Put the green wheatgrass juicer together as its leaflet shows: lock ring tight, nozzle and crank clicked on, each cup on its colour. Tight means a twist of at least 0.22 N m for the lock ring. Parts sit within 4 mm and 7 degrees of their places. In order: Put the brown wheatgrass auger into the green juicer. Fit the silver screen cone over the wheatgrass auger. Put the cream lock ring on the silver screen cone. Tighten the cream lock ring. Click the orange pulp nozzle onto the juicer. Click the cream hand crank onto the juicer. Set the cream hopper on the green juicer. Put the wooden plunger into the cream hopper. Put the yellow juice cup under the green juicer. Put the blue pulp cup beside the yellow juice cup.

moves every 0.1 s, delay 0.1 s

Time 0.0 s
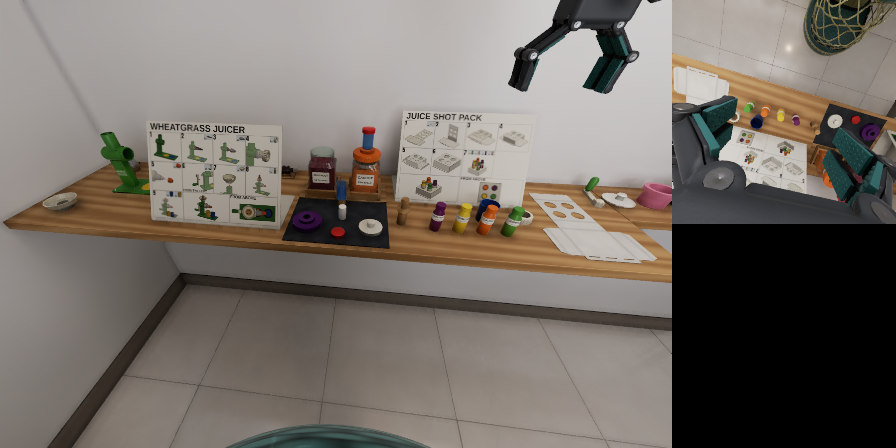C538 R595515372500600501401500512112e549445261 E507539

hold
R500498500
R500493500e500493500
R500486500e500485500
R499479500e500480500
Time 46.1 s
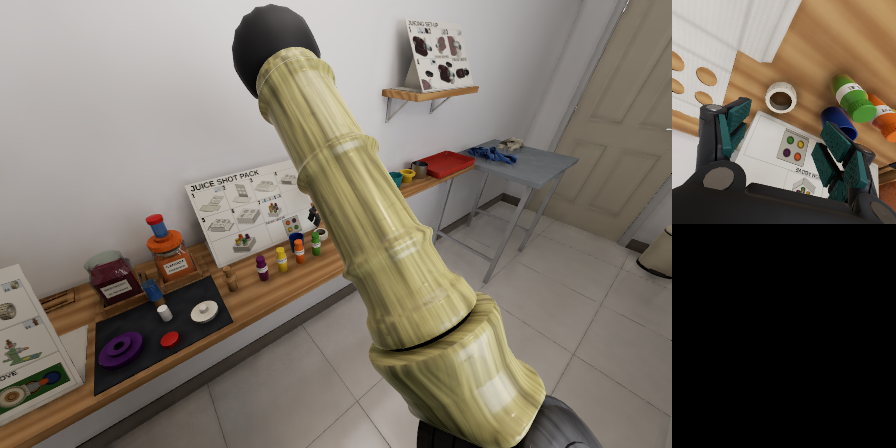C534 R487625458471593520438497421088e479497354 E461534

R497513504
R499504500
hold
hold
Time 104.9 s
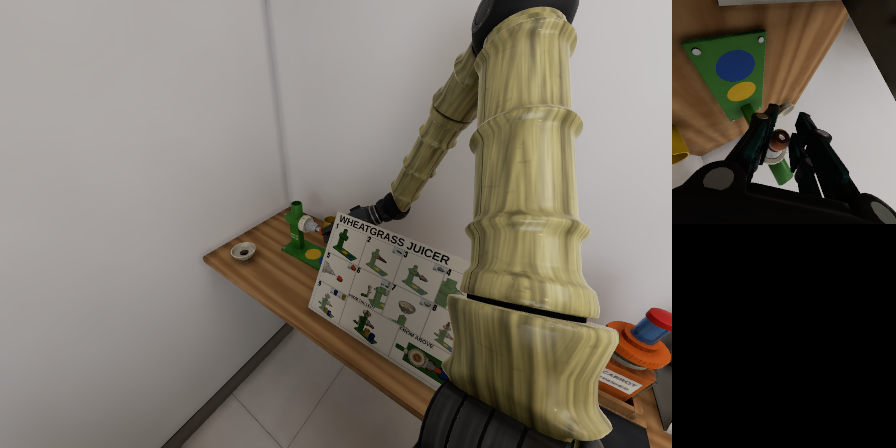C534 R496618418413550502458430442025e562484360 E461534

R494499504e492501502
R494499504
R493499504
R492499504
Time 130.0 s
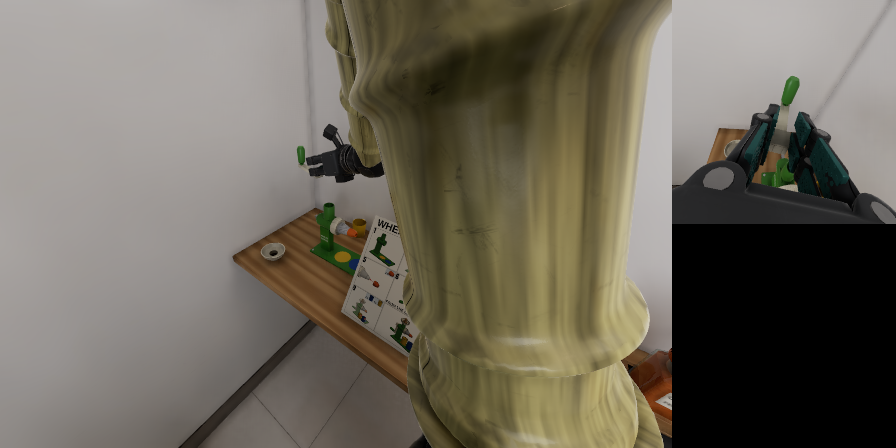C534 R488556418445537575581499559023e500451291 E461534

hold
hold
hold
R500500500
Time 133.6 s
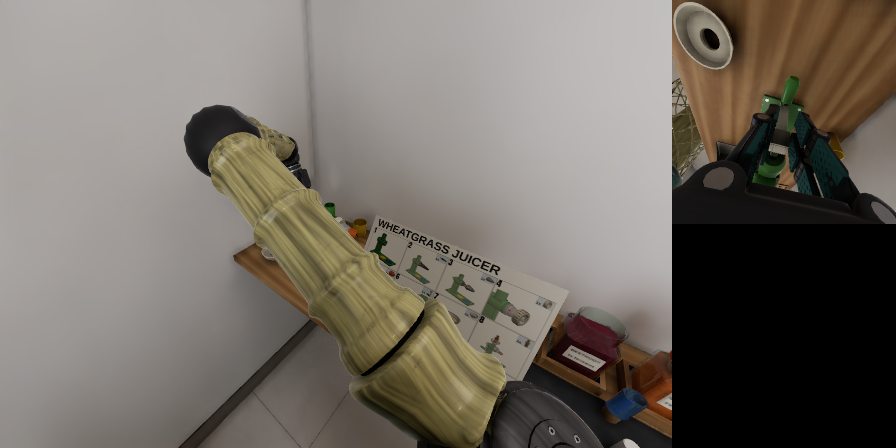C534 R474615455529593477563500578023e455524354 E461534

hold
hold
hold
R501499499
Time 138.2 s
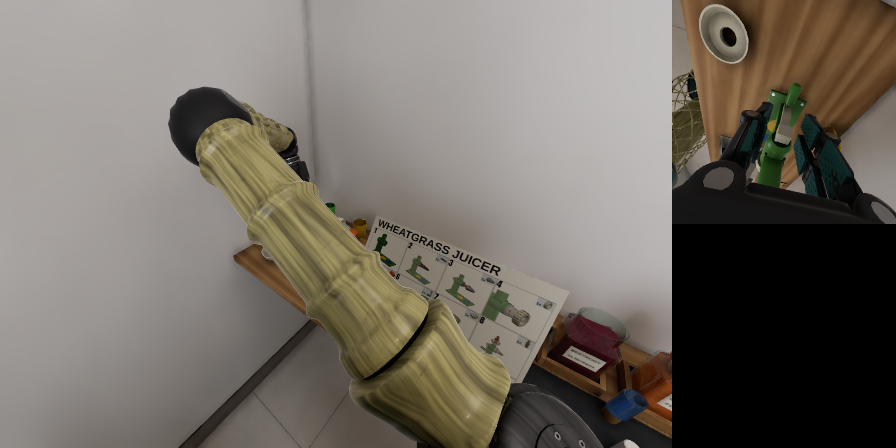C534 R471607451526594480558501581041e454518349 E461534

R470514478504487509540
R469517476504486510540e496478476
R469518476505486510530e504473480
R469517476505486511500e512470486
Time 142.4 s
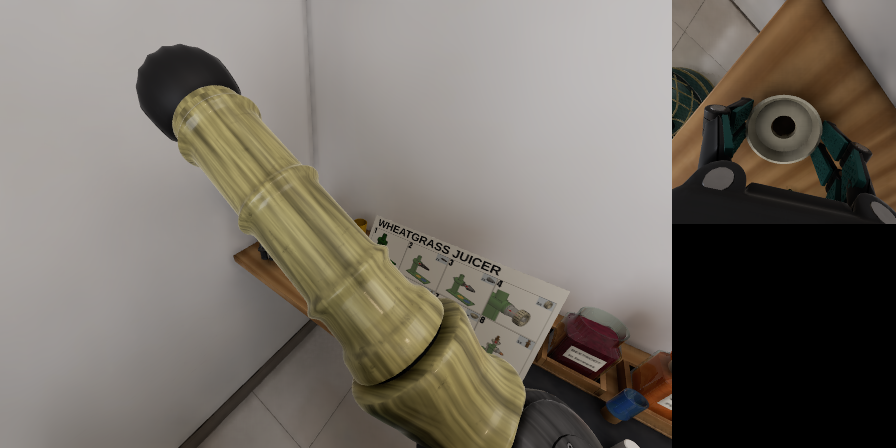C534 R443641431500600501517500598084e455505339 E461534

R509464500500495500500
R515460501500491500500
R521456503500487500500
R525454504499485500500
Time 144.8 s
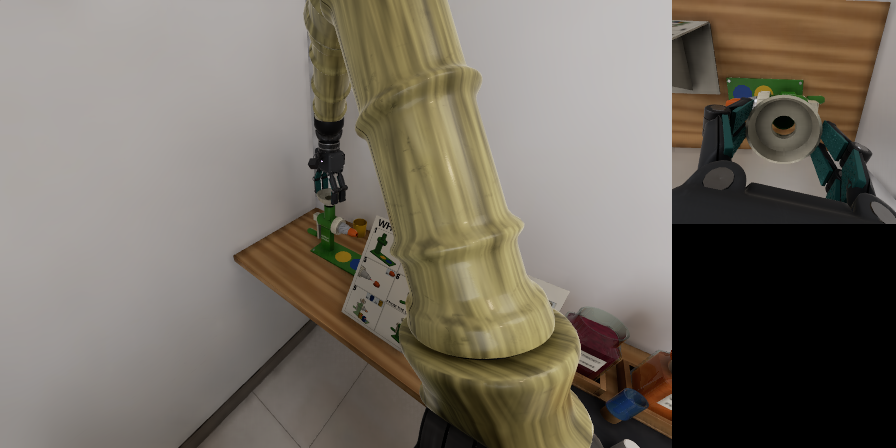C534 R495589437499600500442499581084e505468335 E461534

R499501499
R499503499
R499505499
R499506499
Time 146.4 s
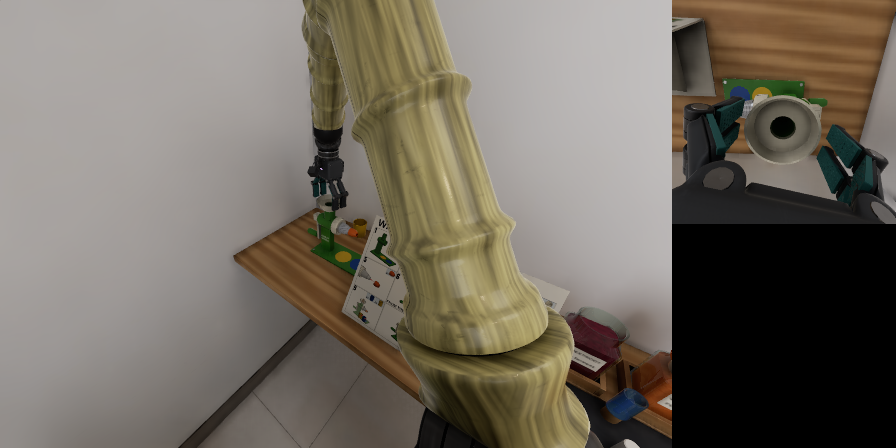C534 R495595437500600500442500581104e504470338 E461534

hold
hold
R500500499
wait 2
R500495500
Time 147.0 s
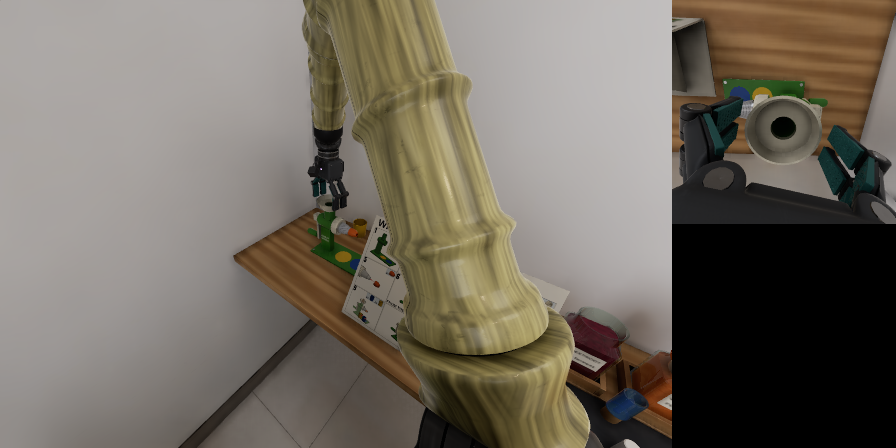C534 R495595437499600500442499581104e504469338 E461534

R500490500
R500482499
R499474499
R499467499
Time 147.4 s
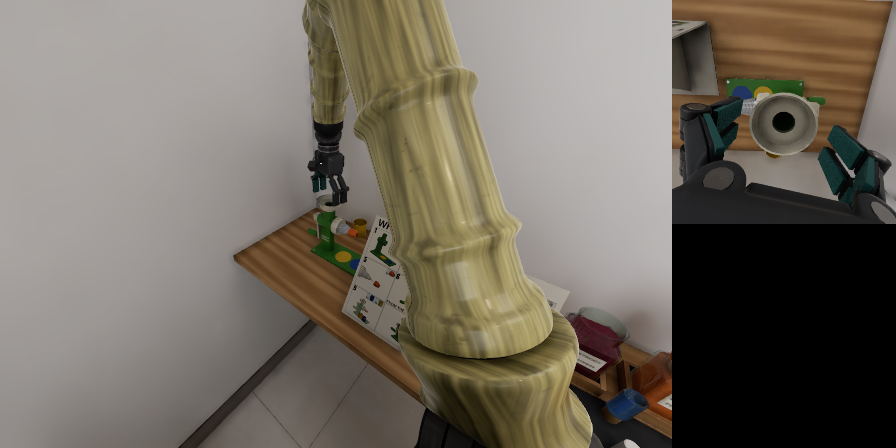C534 R495589437499600500442499581104e504468336 E461534

R500464500
R500463500
R500466500
R500474500
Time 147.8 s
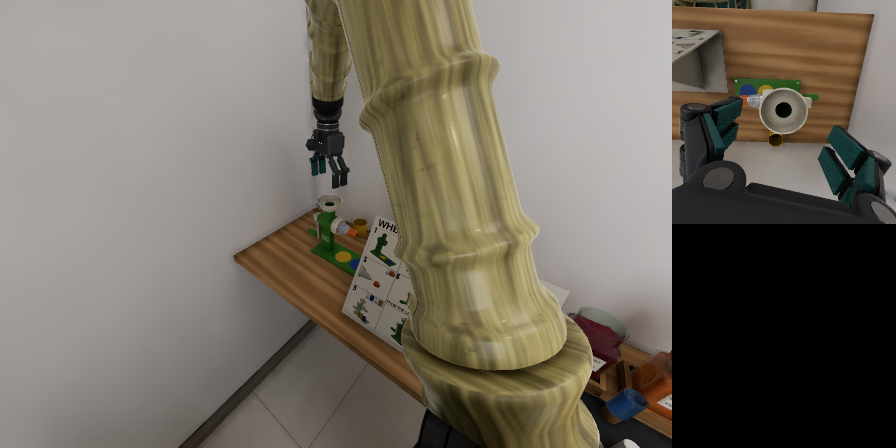C534 R495574437499600501442499581104e505464330 E461534

R500484499
R499493500
hold
hold
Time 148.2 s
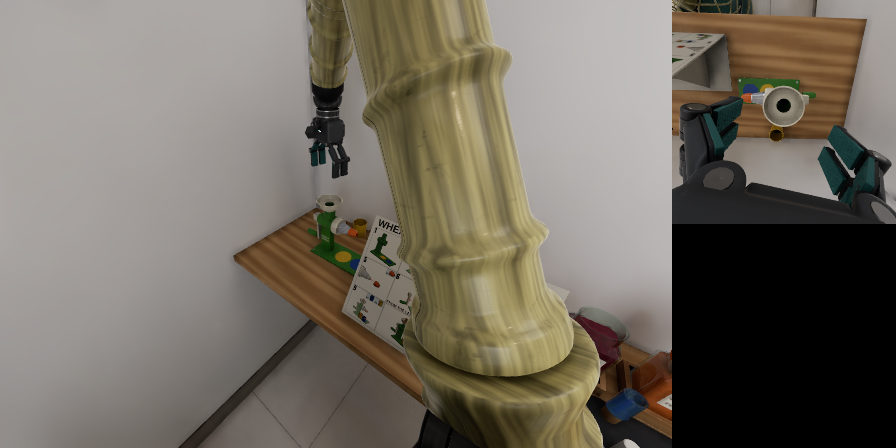C534 R495567437499600500442499581104e506462327 E461534

hold
R500499499
B495500494
B486500484
R502498498501500500500 B476501473
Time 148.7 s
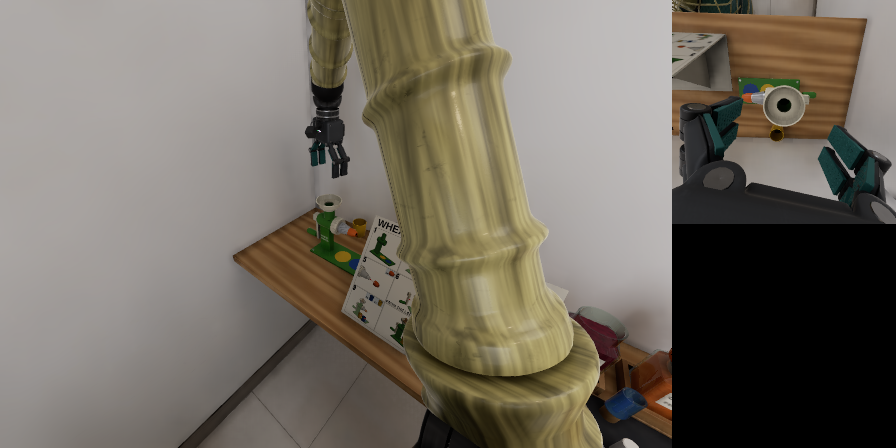C534 R495568437500600500442500581104e507462326 E461534

R505497497 B467501463
B459502454
B452502445
R501499499 B445503438
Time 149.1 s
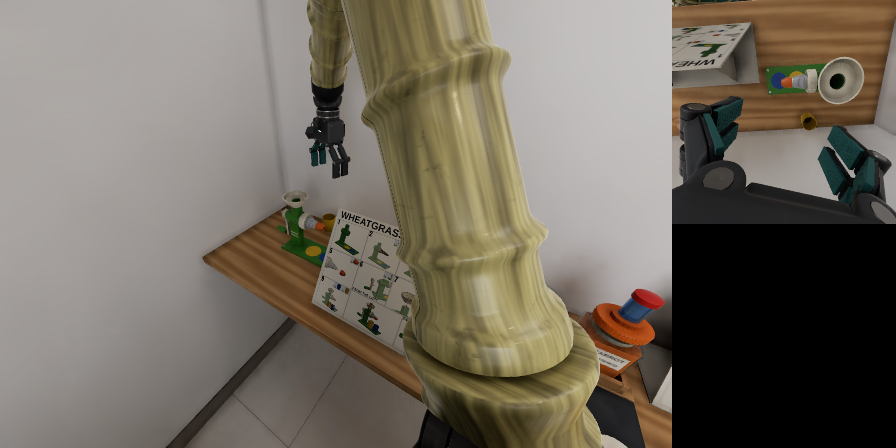C534 R495568437500600501442499581104e506462326 E461534

R502498498 B439504432
B435504428
B433504426
B433505424
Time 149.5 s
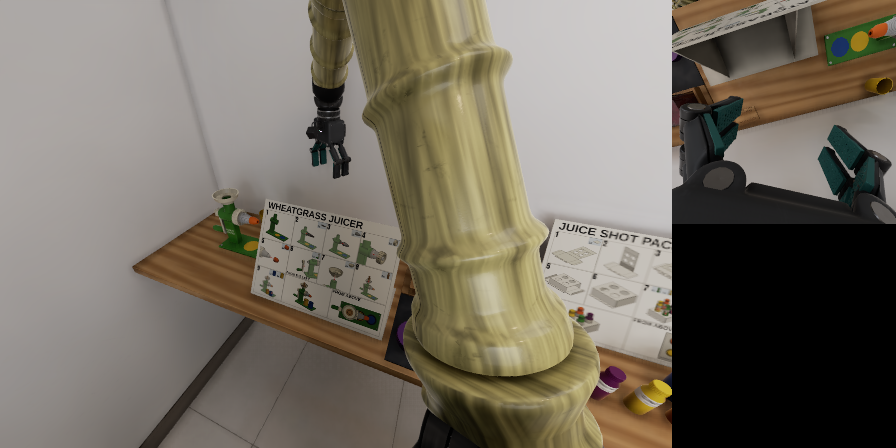C534 R496568437500600501442499581104e506462327 E461534

R499499498 B434505425
B436504430
B440504435
R496499499 B446503440
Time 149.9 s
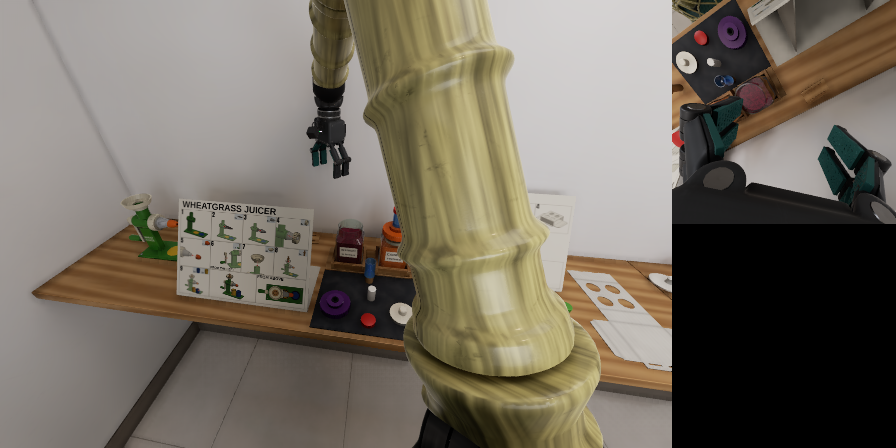C534 R496568437499600501442499581104e506462327 E461534

B453503449
B461502456
R497501501 B469501467
B478501477
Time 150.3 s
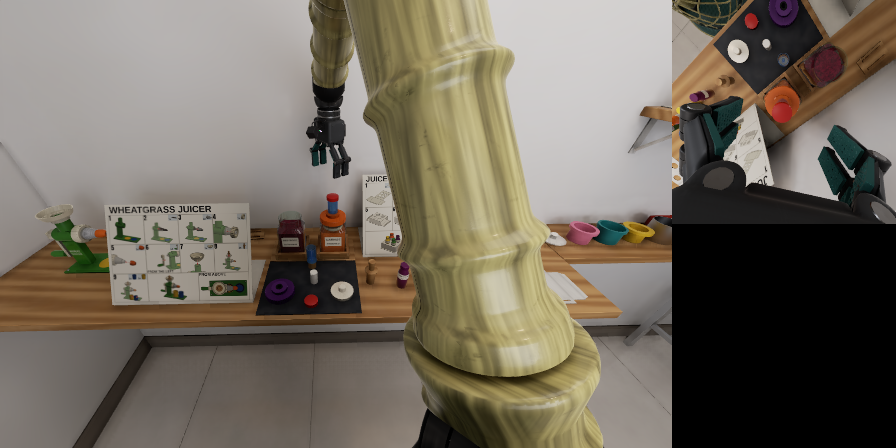C534 R496567437499600501442499581104e506462327 E461534

B489501487
R496501501
hold
hold
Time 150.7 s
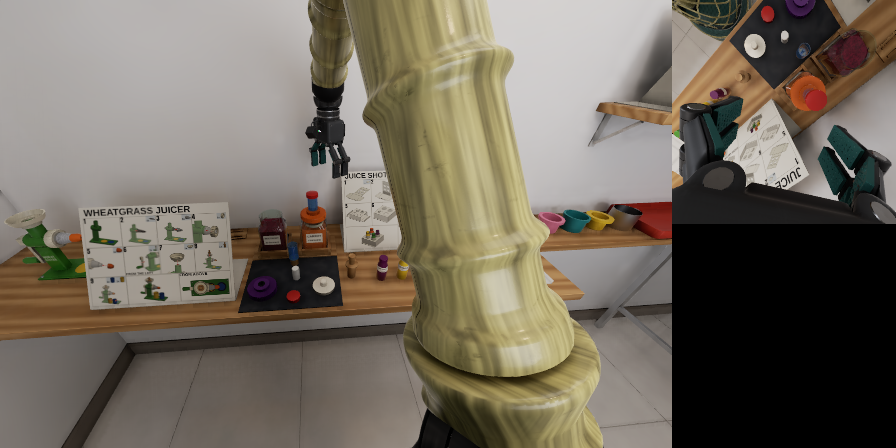C534 R495568437500600501442499581104e506462327 E461534

hold
R503503495500502500500 B500500500
R503510493500504500500
R507517486500506500500
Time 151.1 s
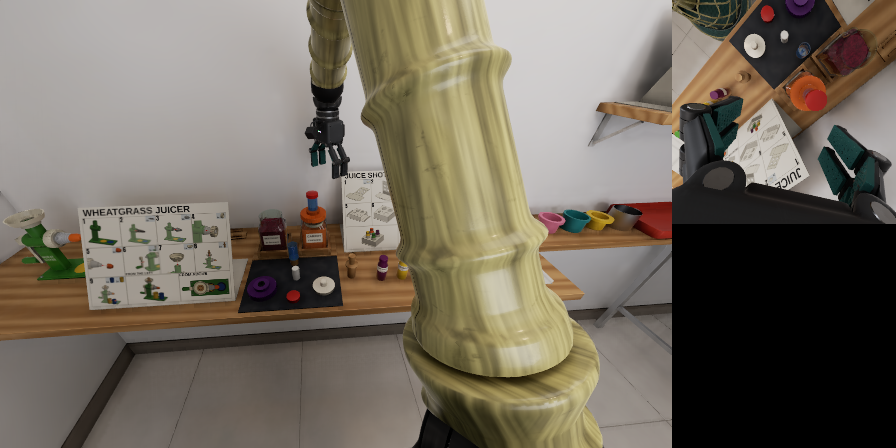C534 R495568437500600501443499582104e505462327 E461534

R512524479500509500460
R516530473500513500460
R518535470500515500460
R518537469500515500500
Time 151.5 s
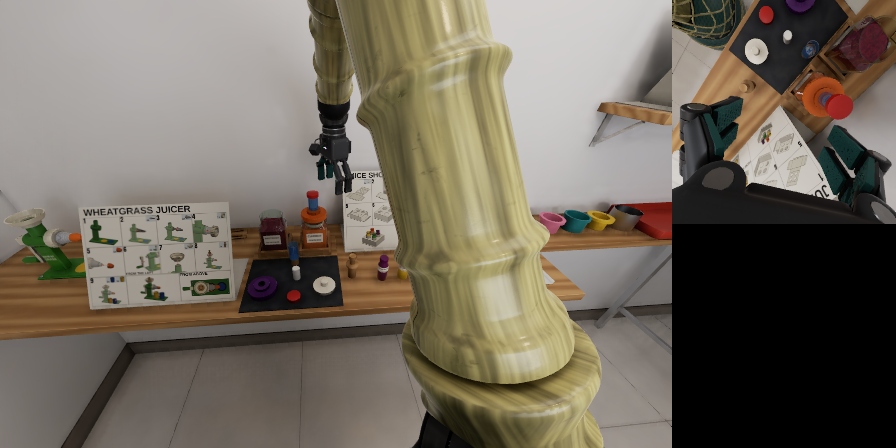C534 R500579428499600501455499589104e504461324 E461534

R518538469499515500500
R518537469499515500500
R518538469500515500462
R516536472500513500500
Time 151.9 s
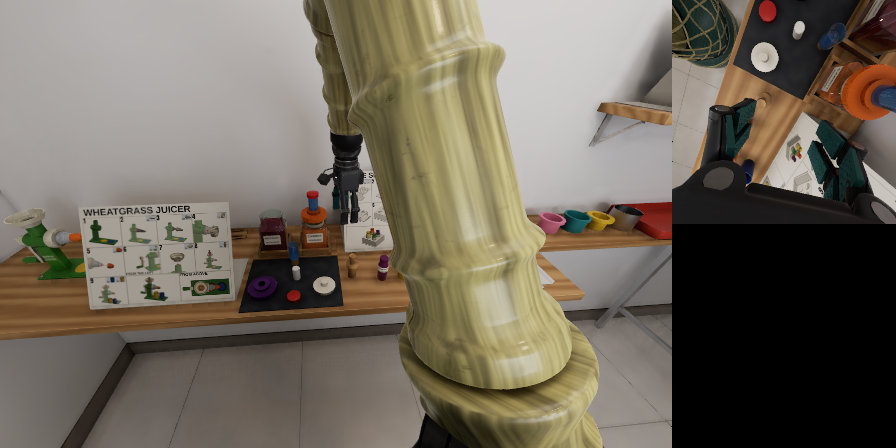C534 R508596415499600501477499597066e501461322 E461534

R513535477500511499500
R508531487500506499500
R502525495499502500500
R500513499
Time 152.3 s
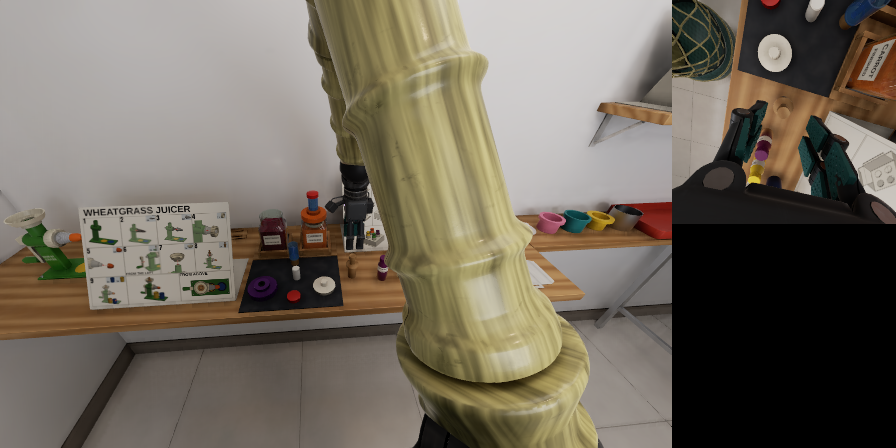C534 R514612405500600501493499600054e500464326 E461534

R500504499500500500500
R500500499
hold
hold
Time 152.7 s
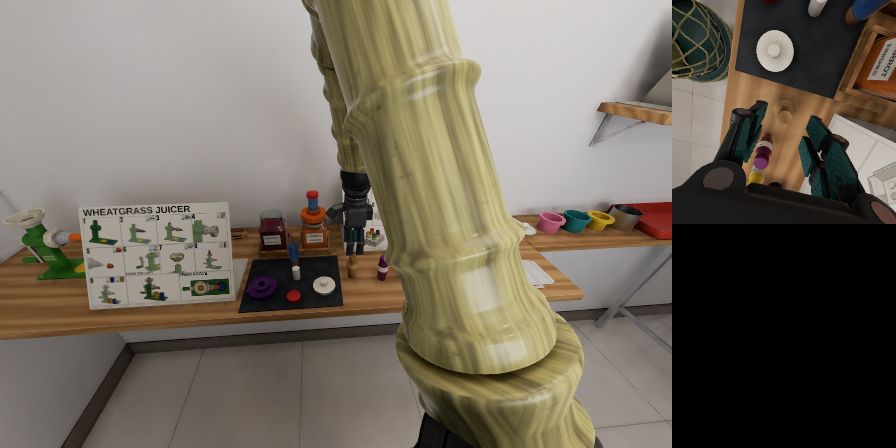C534 R514615405499600501493499600054e501465329 E461534

hold
hold
R499502499
R499506500
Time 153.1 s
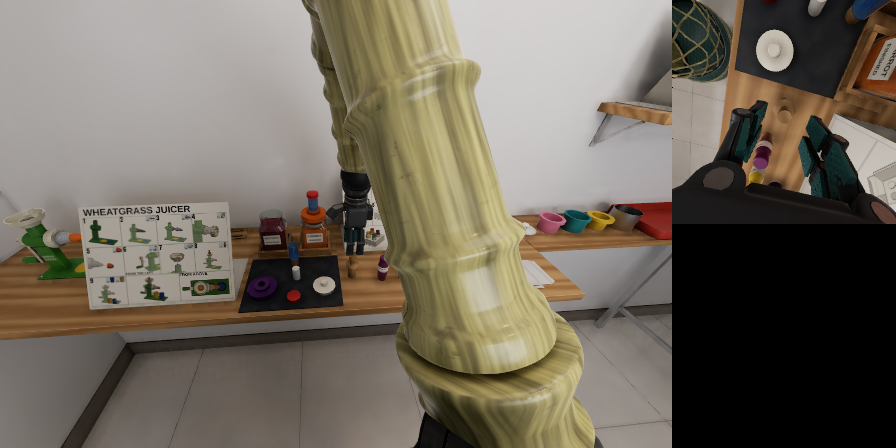C534 R514615405499600501493499600054e501465329 E461534

R500512500
R500516501
R499519501
R499520500
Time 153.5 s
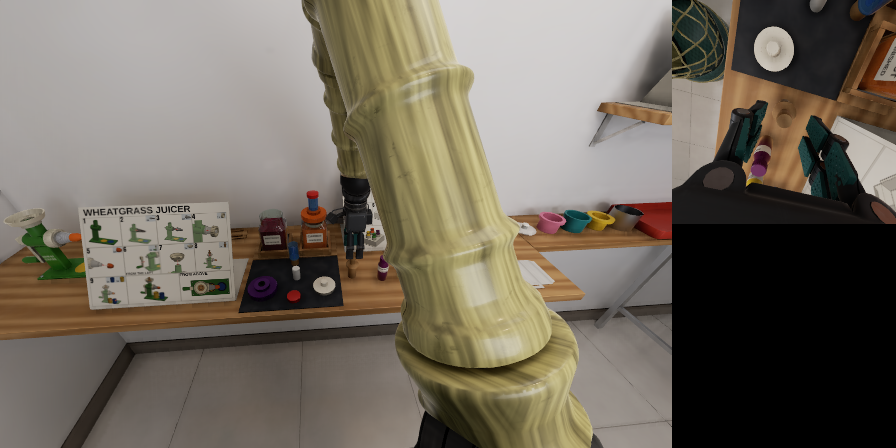C534 R514620405499600501493499600054e501467333 E461534

R499516500
R500511500
R500505499
R500501499
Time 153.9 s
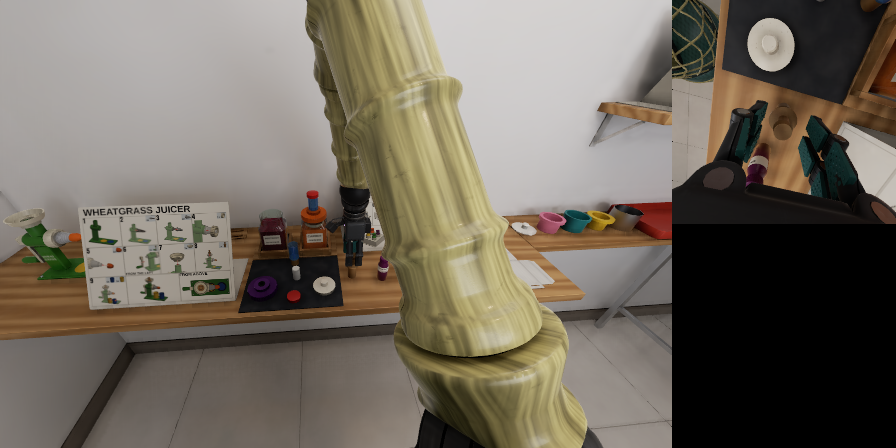C534 R513628406500600500493500600054e501471338 E461534

hold
R500500500500500500460
R500500500500500500460
R499500500500500500460
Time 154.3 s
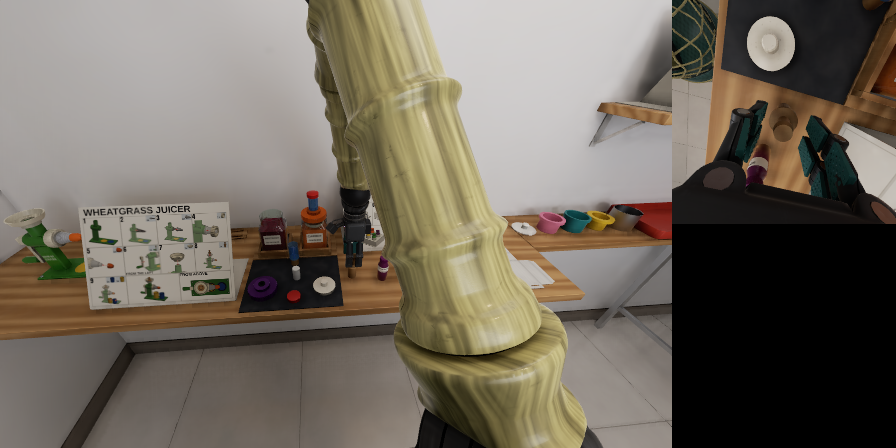C534 R514628406499600501493499600049e501471339 E461534

R499499499500500500461
hold
hold
R500500500
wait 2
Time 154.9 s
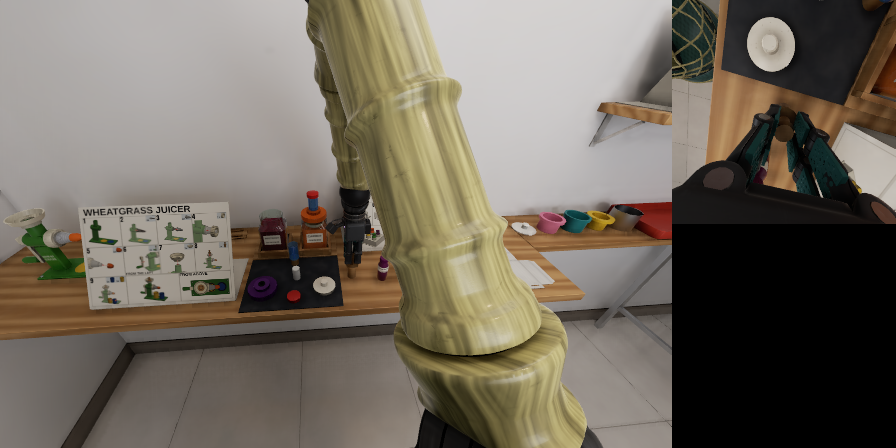C534 R513628405499600500493500600021e501471339 E461534

R500495500
R500489500
R501479499
R504471499
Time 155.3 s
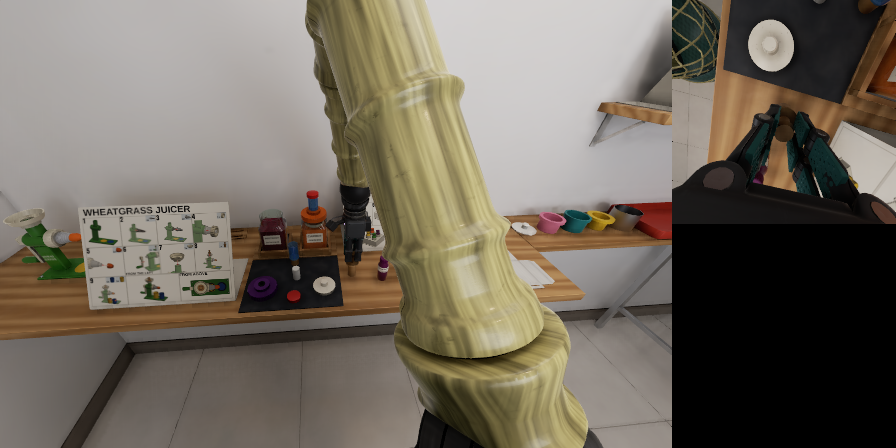C534 R514623405499600501493499600021e501468335 E461534

R510464500
R518459501
R524456502
R528455502
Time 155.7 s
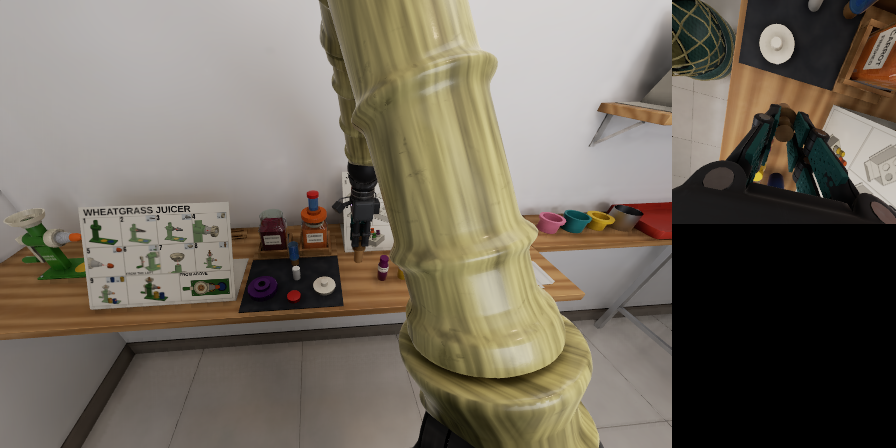C534 R520608406499600501493499600021e503463327 E461534

R529454502e515484476
R529453502e515485476
R529454502e513488478
R528453503e512489479
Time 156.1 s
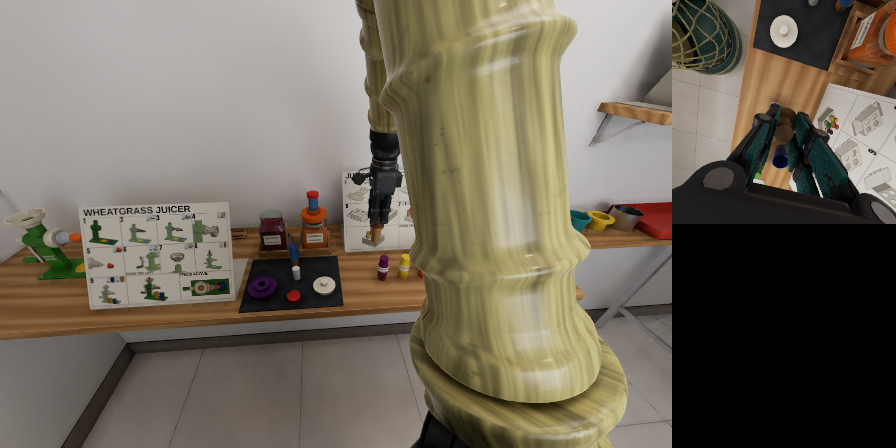C534 R532588406499600501493499600021e510455316 E461534

R528454503e501493482
R528455502e483499487
R525460502e473504493
R520465503e473507498
